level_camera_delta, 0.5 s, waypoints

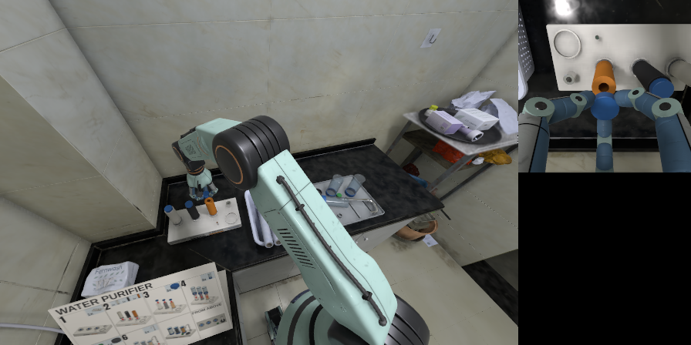R -231 614 435, 0 100 -1, -97 0 25, 25, tips 0 -20 145, 18 10 146, -18 10 145. Base. Head -16 48. Camera 827, 0 74 67, 100 0 0

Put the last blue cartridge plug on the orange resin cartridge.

R501514500500500501486t500521489i474485483m526485483 B500500500
